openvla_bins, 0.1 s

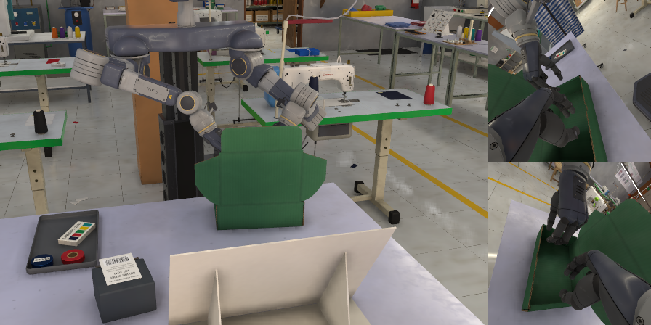R -46 29 1563, 0 93 37, 94 13 -33, 27, tips 15 26 124, 24 68 125, 7 68 125, -10 41 66, -21 39 60. L 74 8 1617, 2 94 33, 92 -15 37, 25, tips 15 -26 125, 24 -67 125, 7 -67 125, -10 -40 66, -22 -39 59. Base. Camera 732, 0 -93 -36

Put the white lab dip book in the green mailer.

129 128 128 128 128 128 70 128 128 128 128 128 128 128 128 128 128 128 128 128 128 128 129 128 128 128 128 128 67 128 128 128 128 128 128 128 128 128 128 128 128 128 128 128 128 128 128
